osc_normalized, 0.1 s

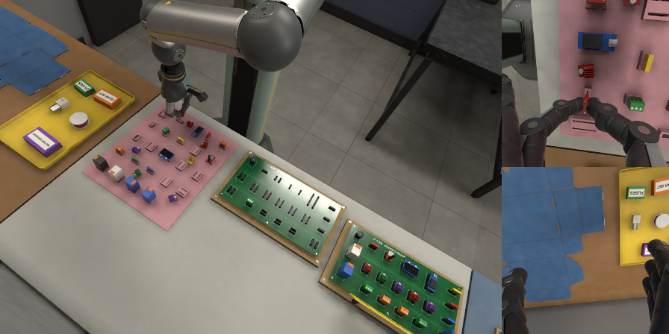R 536 -449 333, 0 0 -100, 0 100 0, 126, tips 0 -75 145, 23 74 147, 0 74 147, -23 74 147. L 359 37 51, -9 -1 -100, 99 5 -9, 0, tips 0 9 144, 23 -85 142, 0 -6 145, -23 -86 142. Base. Camera 795 484 728, -51 -21 -84, -56 82 13

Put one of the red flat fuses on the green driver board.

[0.000, 0.000, 0.000, 0.000, 0.000, 0.000, -1.00, 0.000, 0.000, 0.000, 0.000, 0.000, 0.000, 0.000, 0.000, 0.000, 0.000, 0.000, 0.000, -0.002, 0.110, 0.034, 0.000, 0.000, 0.000, 1.00, 0.000, 0.000, 0.000, 0.000, 0.000, 0.000, 0.000, 0.000, 0.000, 0.000, 0.000, 0.000, 0.000, 0.000, 0.000]
